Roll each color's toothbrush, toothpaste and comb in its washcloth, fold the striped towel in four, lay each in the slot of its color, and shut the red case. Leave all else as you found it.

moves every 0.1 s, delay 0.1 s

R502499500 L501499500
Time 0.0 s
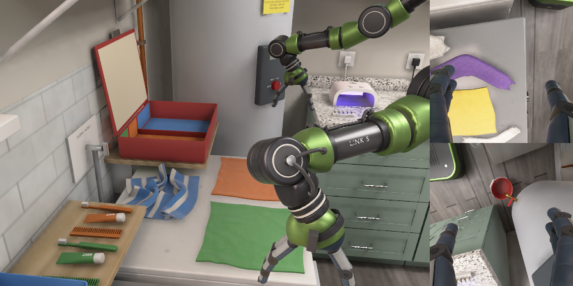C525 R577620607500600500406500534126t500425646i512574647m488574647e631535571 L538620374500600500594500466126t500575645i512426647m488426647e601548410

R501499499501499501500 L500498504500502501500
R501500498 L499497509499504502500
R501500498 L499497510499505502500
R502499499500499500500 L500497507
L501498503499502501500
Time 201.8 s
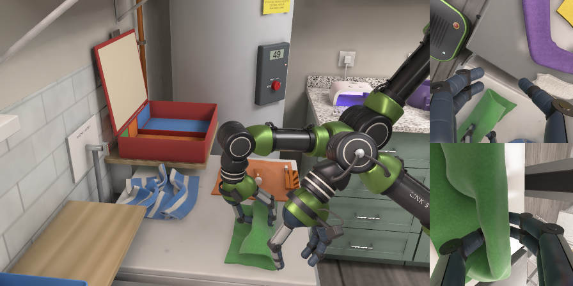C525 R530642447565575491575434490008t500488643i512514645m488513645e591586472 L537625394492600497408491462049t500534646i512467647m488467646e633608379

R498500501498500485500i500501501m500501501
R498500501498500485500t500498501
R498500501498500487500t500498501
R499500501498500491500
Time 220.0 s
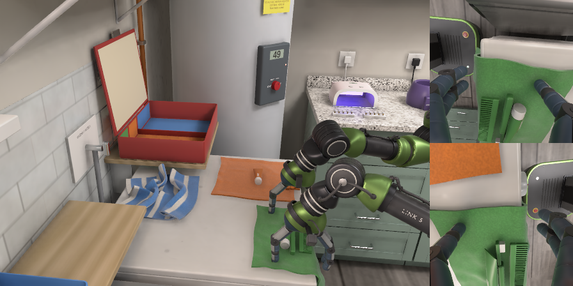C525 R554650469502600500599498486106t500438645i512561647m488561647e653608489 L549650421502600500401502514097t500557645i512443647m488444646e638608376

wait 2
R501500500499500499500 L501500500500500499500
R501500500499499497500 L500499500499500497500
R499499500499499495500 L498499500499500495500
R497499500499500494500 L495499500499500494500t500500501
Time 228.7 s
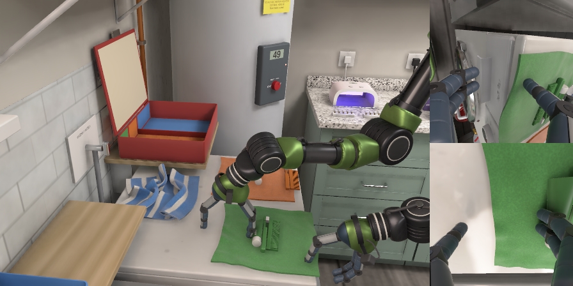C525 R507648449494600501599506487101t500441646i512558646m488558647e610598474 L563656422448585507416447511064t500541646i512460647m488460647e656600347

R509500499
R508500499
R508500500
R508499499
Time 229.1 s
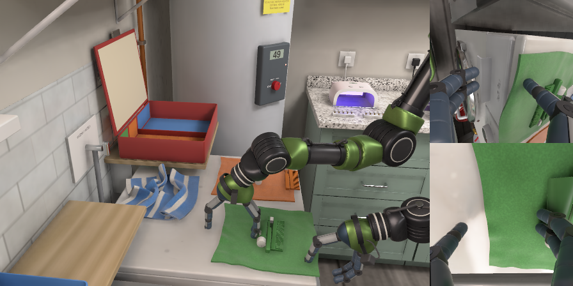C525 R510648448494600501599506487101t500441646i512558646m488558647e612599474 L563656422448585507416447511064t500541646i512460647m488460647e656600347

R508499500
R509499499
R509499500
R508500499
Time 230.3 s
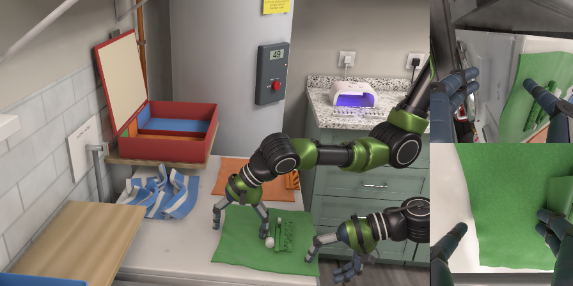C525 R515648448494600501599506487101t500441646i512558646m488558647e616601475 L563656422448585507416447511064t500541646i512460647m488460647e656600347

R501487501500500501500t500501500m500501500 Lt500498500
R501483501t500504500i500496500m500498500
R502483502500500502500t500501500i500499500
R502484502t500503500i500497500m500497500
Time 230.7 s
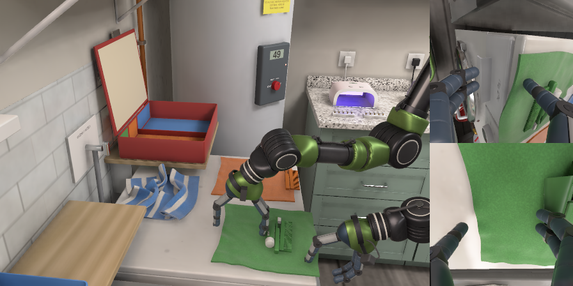C525 R515644448493600501599507487097t500443646i512556646m488558647e616601475 L563656422448585507416447511064t500541645i512460647m488460647e656600347

R502486503500500502500t500501500i500499500m500501500
R501489503500500502500m500499500
R501492503500500503500i500499500m500501500
R504495504500500503500m500498500
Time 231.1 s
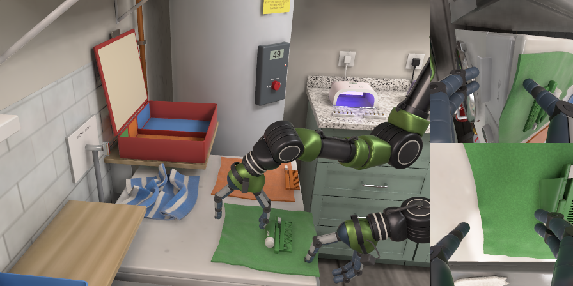C525 R515640449491600501599509487095t500444645i512555646m488556647e617602476 L563656422448585507416447511064t500541645i512460647m488460647e656600347

R508497506500500504500t500502500i500498500m500496500
R514498509501500505500t500504500i500497500m500498500
R520499512501500505500t500503500i500497500m500498500
R526499514501500506500t500503500i500496500m500498500
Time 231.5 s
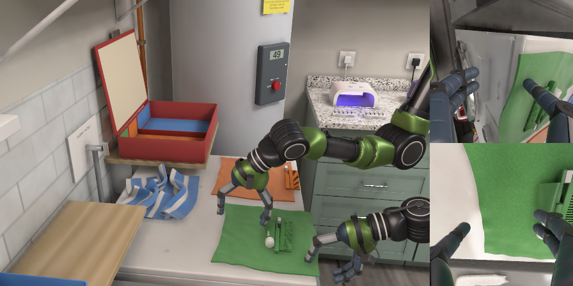C525 R518639451486599502598514487090t500446645i512553646m488554647e623604478 L563656422448585508416447511064t500541645i512460647m488460647e656600347

R530499515501500506500t500508500i500493500m500493500
R535500516501500507500t500501500i500499500m500500499
R537500517501500507500t500506500i500495500m500496500
R539500517501500508500t500501500i500499500m500497500
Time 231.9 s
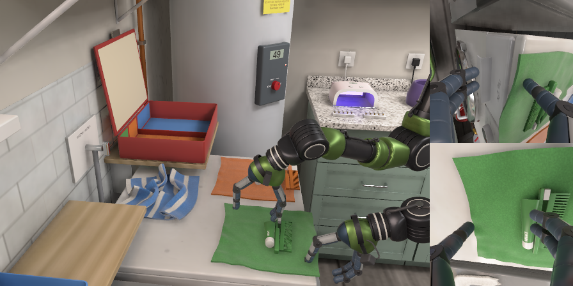C525 R528638456478598503597522487082t500451646i512548646m488551646e638607483 L563656422448585507416447511064t500541645i512460647m488460647e656600347

R539500517501500508500t500504500i500497500
R538500515501500507500t500501500m500497500
R537500513501500507500t500503500i500497500
R534500510501500507500t500507500i500494500m500495500
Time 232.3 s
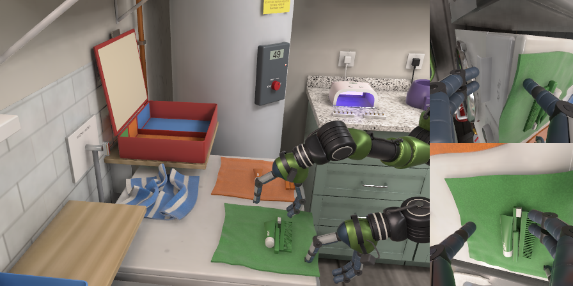C525 R541638462469595504594531487076t500454645i512546646m488547647e655608490 L563656422448585507416447511064t500541645i512460647m488460647e656600347

R532500508501500507500t500501500i500499500m500499500
R528501505501500506500t500504500i500496500m500496500
R526504503501500506500t500499500i500499500
R525508501501500506500
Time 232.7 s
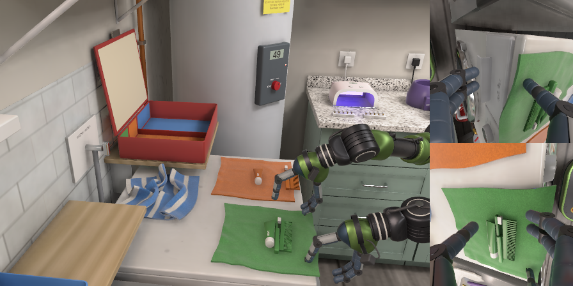C525 R552639464462592505591539488068t500458646i512542646m488544647e668606497 L563656422448585507416447511064t500541645i512460647m488460647e656600347

R525511500501500506500t500501500i500499500m500497500
R525513500501500506500t500501500m500498500
R524515500500500506500m500499500
R522516500500500505500t500504500i500497500m500497500
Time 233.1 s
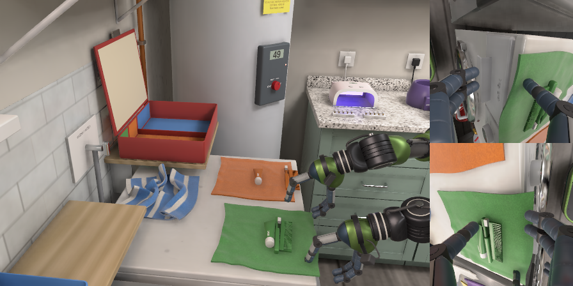C525 R560642464455589506588546488066t500458646i512541646m488541647e676602504 L563656422448585507416447511064t500541645i512460647m488460647e656600347

R519516499500500505500t500501500i500499500m500499500
R516516499501500504500i500499500m500499500 Lt500498500
R513515499501500503500
R509513500500500502500
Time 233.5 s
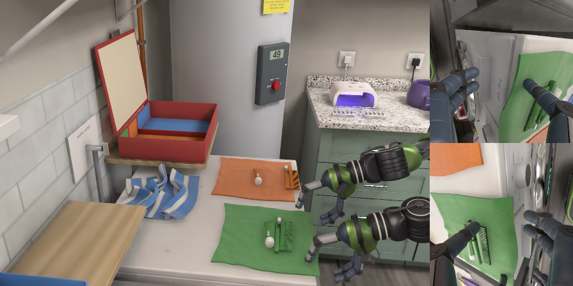C525 R566648464450586507585551488063t500460646i512540646m488540647e678600510 L564656422448585507416447511064t500541645i512460647m488460647e656600347

R507512500500500502500
R505511499
R504510499
R503510499
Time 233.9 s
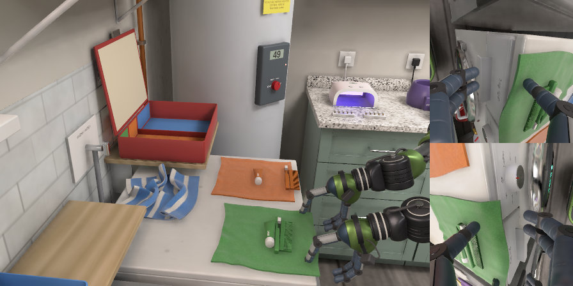C525 R569652464448585507584553489063t500460646i512540646m488540647e679600512 L564656422448585507416447511064t500541645i512460647m488460647e656600347

R502509500
R501506500
hold
hold
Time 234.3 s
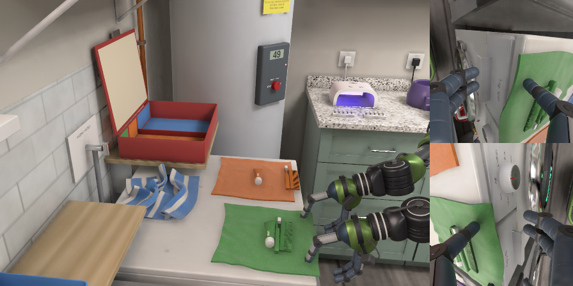C525 R569655464448585507584553489063t500460646i512540646m488540647e678600512 L564656422448585507416447511064t500541645i512460647m488460647e656600347

hold
R501500500
R501500500500500501500 Lt500496500i500503500m500503500
R500500500t500504500i500497500m500497500 L500499500500500501500
R499500499501500502500t500503500 L500498500500500502500i500503500m500503500
R498499499t500503500 L499497500i500502500
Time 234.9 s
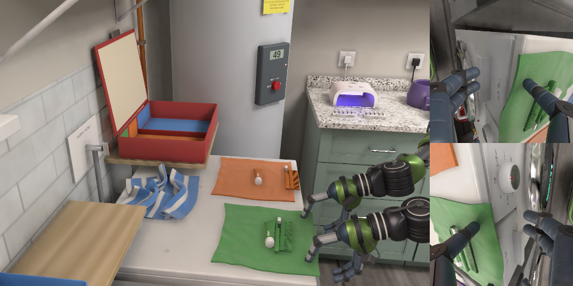C525 R569655464447585507584553489060t500461646i512539646m488539647e678600512 L563655422447585508416447511060t500539646i512462647m488462647e656600347

R498499500501500502500t500508499i500493500m500493500 L498497500500500502500t500492499i500506499m500506499
R498498500500500502500t500504500i500495500m500495500 L498497500500500502500t500498500i500501500m500501500
R498498500t500502500i500499500m500498500 L498498500500500502500t500495500i500504500m500504500
R498498500500500502500t500507499i500495499m500495499 L498498500500500502500m500503500
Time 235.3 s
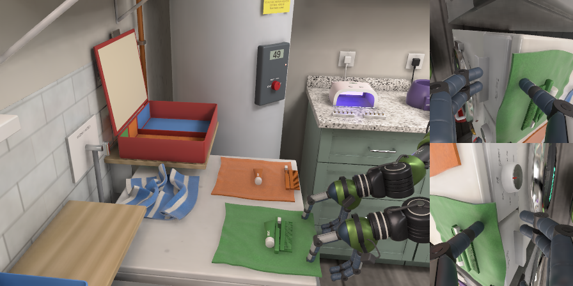C525 R569655464445583508583555489050t500467645i512533646m488533647e678600512 L563655422445583508417445511052t500535645i512465646m488465646e656600347

R498498500t500505500i500495500m500495500 L498498500m500503500
R498498500500500502500 L498498500500500502500t500492498i500507499m500507499
R498498500500500502500t500503501i500496501m500496501 L498498500t500495500i500505500m500505500
R498498501i500496500m500496500 L498498500500500502500t500496500i500504500m500505500
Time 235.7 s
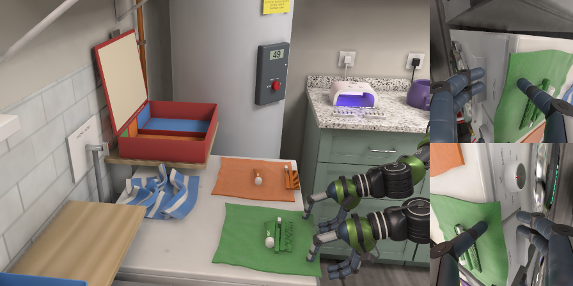C525 R568654464444582508581557489040t500471645i512529646m488529647e678600512 L562654422444582507418443511041t500528644i512471646m488471646e656600347

R498498501500500502500t500504499 L498498501500500502500t500497501i500504501m500504501
R498498501500500502500t500503500i500497500m500496500 L498498501501500502500t500497500i500504500m500504500
R498499500501500502500t500503499m500498499 L498499501501500502500t500496500i500505500m500505500
R498498500501500502500t500508498i500494499m500494499 L498499500t500496500i500505500m500505500
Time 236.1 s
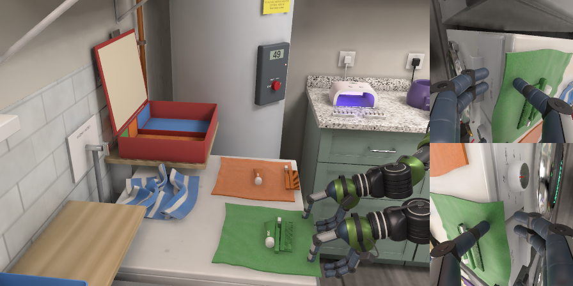C525 R567653464442581508580559489032t500475645i512525646m488525647e678600512 L561653422442581508420441511032t500525645i512475647m488475647e656600347

Rt500504500i500495500m500495500 L499499500500500502500t500498500i500502500m500502500
R499498500500501502500t500503501i500496500 L499498500t500492498i500506498m500506498
R499498500t500502502i500496501m500496501 L499498500500500502500t500496500i500505500m500505500
R498498500500500502500t500503500i500496500m500496500 L498498500500500502500t500497501
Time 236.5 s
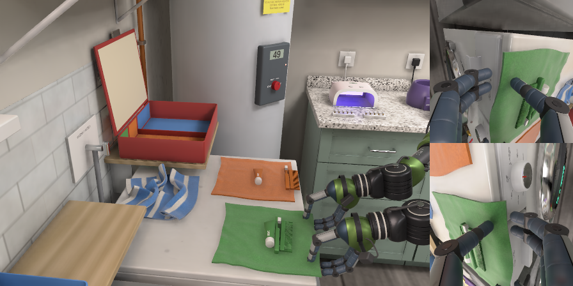C525 R566653464440580508579561489023t500480645i512520646m488520646e677600512 L560653422440580508421440511021t500519644i512480646m488481646e656600347

R498498500500500502500t500505500i500495500m500495500 L498498500500500502500t500498501i500503501m500503501
R498499501500500502500i500495500m500495500 L498498500500500502500t500496500i500504500m500504500
R499498501500500502500t500503499i500498499m500497499 L498498500t500495500i500505500m500505500
R499498501501500502500t500509496i500493497m500492497 L498498500500500502500t500496500i500505500m500505500
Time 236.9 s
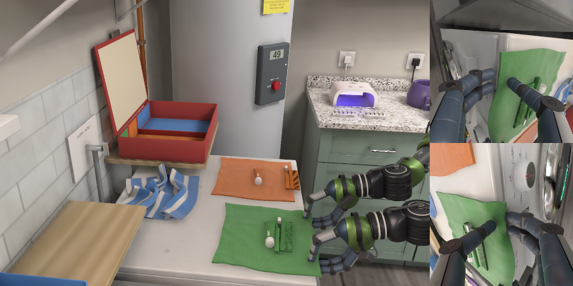C525 R565652464438578508577562489013t500485645i512515647m488514647e677600512 L560652422438578508422438511013t500515645i512485646m488485647e656600347

R499498500t500515494i500489496m500489496 L499498500501500502500t500496500i500505500m500505500
R498498500500500502500t500514494i500489496m500489496 L499498500t500496500i500505500m500505500
R498498500500500502500 L499498500500500502500t500496500i500505500m500505500
Rm500492497 Lt500496500i500505500m500505500
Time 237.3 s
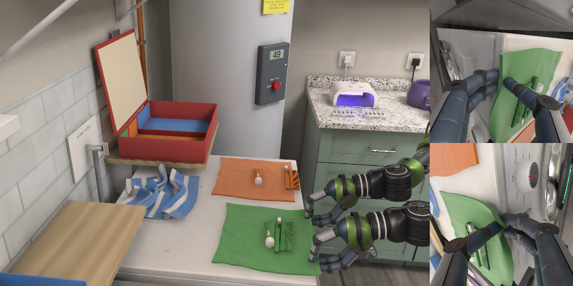C525 R565651464437577509576564489000t500493642i512508644m488509645e677600512 L559652422437577509424436510003t500510645i512491647m488491647e656600347

Lt500495500i500505500m500505500
Lt500495500i500501500m500501500
Lt500494499
Lt500495498i500505498m500505498
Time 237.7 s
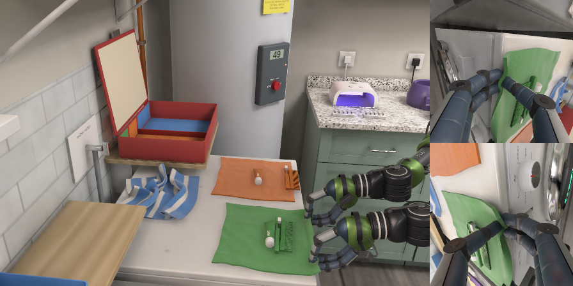C525 R564651464436576509575565489000t500493642i512508644m488509645e677600512 L559651422436576508424436511000t500507646i512491648m488491648e656600347

Lt500493496i500508497m500508497
L500500500
hold
hold
Lt500493497
hold
R499500500
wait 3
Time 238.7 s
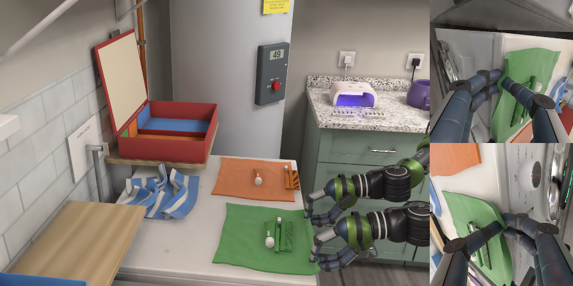C525 R564651464436576509575565489000t500493642i512508644m488509645e677600511 L559651422436577508424436510000t500507646i512493647m488493647e656600347

R500497500500500498500 L499497500500500498500
R499494500500500496500 L498493500500500496500
R499491501499500495500 L497491501500500495500
R498490501499500494500 L496490501500500494500
R498490501499500493500 L496490501499500493500
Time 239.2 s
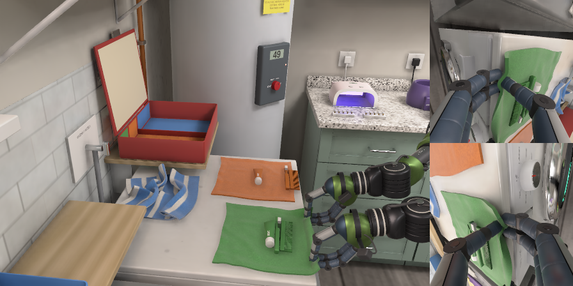C525 R564649465439579509578561489000t500493642i512508644m488509645e678600510 L558649423440579508421439510000t500507646i512493647m488493647e657600349

R497490500499500492500 L496490500499500492500t500492497i500507497m500508497
R496490501499500491500 L495489500499500491500i500508497m500509497
R494488500499500490500 L494489501499500490500t500490495m500509496
R493488501498500489500 L493488501499500489500i500509496m500510496
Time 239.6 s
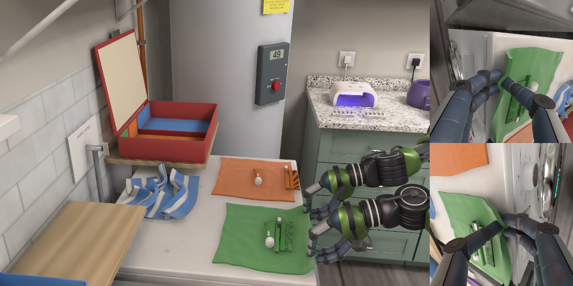C525 R563646465448585508584553488000t500493642i512508644m488509645e677601507 L557646423448585507416447511000t500507646i512493647m488493648e657602353

R491488501498500488500 L491488501498500488500t500489495i500510496
R490488501498500487500 L490488501498500487500t500488494m500511495
R489488501498500486500i500493498 L489488502498500487500t500487494i500511495m500512495
R489489501498499486500 L489489502498501486500
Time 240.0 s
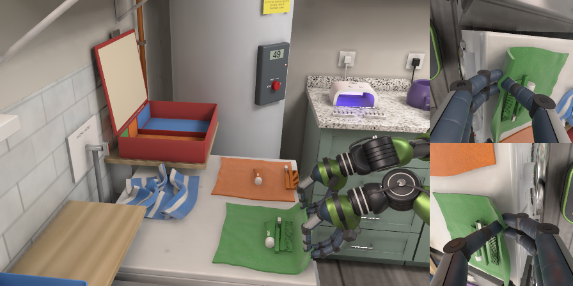C525 R560642465461592506591540487000t500493642i512509644m488509645e672604500 L554642423461592506409461512000t500507645i512494647m488493647e654604360

R489490501498499486500 L489490502498501486500t500486493i500512494m500513494
R489492501499499487500 L489492502498501486500t500485493i500513494
R489492502499500487500 L489493502498500487500t500484492m500514493
R488493502499500487500t500509496 L489494501498500487500i500514494m500515493
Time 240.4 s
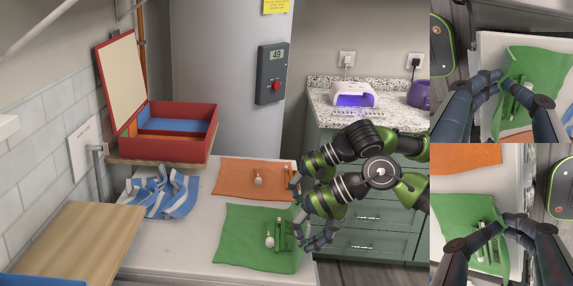C525 R556639465476597503596524487000t500493642i512508645m488509645e663607493 L550639424477597504404477513000t500507645i512494647m488493647e646607369

R488494502498500487500 L488494501498500487500t500484492
R488495502498500487500m500491497 L488494501498500487500i500514493
R488495502498500487500 L488494502498500487500
R488495501498500487500 L488495502498500487500
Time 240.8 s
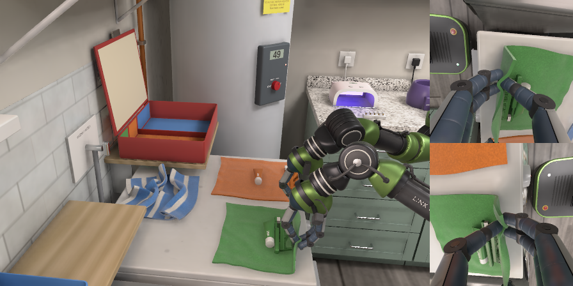C525 R552638466492600501599508487000t500493642i512509645m488509645e651608488 L546638424493600501401492514000t500507645i512494647m488494647e636608377

R487495501498500487500i500492497 L487496502498500487500
R487496502499500487500 L487497501498500487500
R487497502499500488500 L487497501499500488500
R491498502499500491500 L491498501499500492500
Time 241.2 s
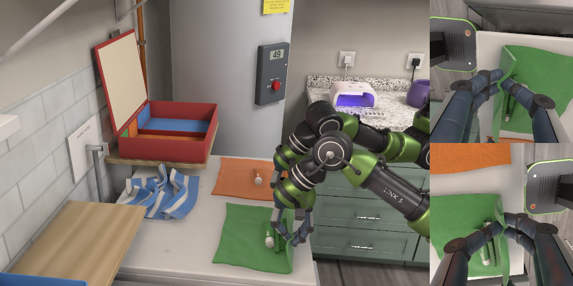C525 R548636467508600499599492487000t500494642i512508645m488509646e638607485 L542637425509600499401509514000t500507645i512494647m488493647e624607384

hold
hold
hold
hold
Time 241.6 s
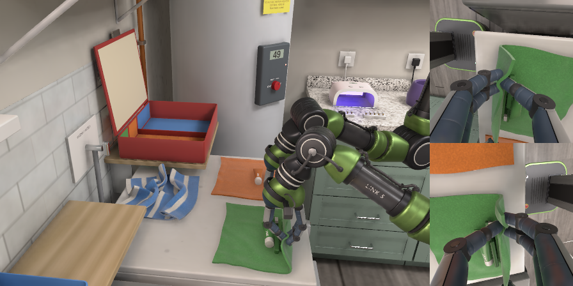C525 R546636467514599498598486487000t500494642i512508645m488509646e635607484 L540636425514599498402514514000t500507645i512494647m488493647e622607385

hold
hold
R496500500500501497500 L497500500499500496500
R493501500499501493500 L493500501499500492500
